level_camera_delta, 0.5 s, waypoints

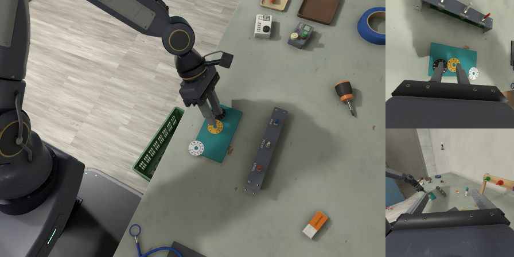R -243 340 -178, 83 15 54, 55 -3 -83, 110. L -5 649 294, 32 82 -47, -39 -34 -85, 31. Camera 677, -9 93 37, 100 9 0

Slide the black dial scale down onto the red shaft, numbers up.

R500500500 L478504515500500501501
